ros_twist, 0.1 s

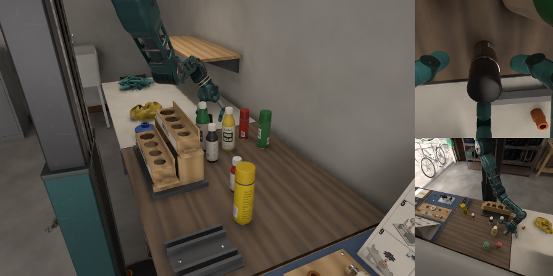R 378 367 102, 0 0 -100, -87 49 0, 72, tips 0 -51 152, 36 21 152, -34 20 152. Base. Camera 61 -741 619, 24 85 -47, 96 -28 -1

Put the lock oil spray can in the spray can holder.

twist: {linear: {x: 0.000, y: 0.000, z: 0.000}, angular: {x: 0.00, y: 0.00, z: 0.00}}
gripper: {position: 0.061}
thumb: {thumb_x: 0.000, thumb_y: 0.036, thumb_z: 0.000}
index: {index_x: -0.019, index_y: -0.011, index_z: 0.000}
middle: {middle_x: 0.000, middle_y: 0.000, middle_z: 0.000}
cmd_vel: {linear: {x: 0.000, y: 0.000}, angular: {z: 0.00}}
